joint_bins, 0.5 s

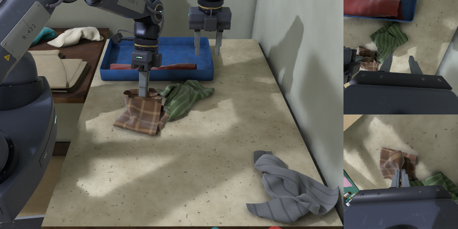R joints -53 75 -13 59 -8 79 70, 415 151 65, -11 -31 -94, 31 89 -33, 4. L joints 1 49 11 62 -30 75 -81, 605 198 162, 0 0 -100, 99 -12 0, 46. Torso joints 489. Base. Camera 398 -712 611, 9 80 -59, 99 -11 0

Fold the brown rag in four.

136 157 127 83 133 158 135 10 128 128 128 128 128 128 128 106 128 128 128 128
